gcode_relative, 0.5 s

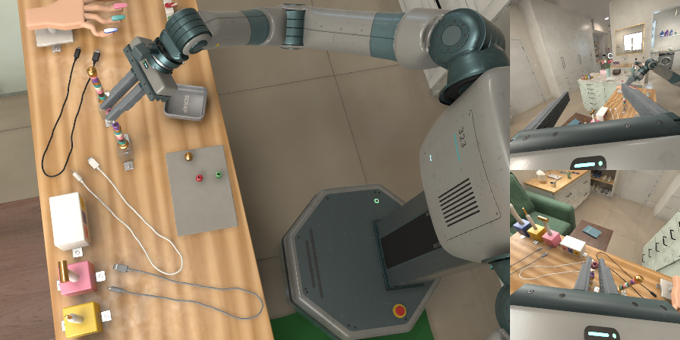R 757 -283 1060, 70 28 -66, 36 -93 -1, 17. L 633 274 1283, 60 -80 -7, -80 -60 0, 128. Base. Camera 602 218 2115, -12 -30 -95, -99 13 9

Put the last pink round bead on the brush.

T1 G91 G1 X0.0 Y1.8 Z-23.2 A0.0 B0.0 C0.0 S0.0
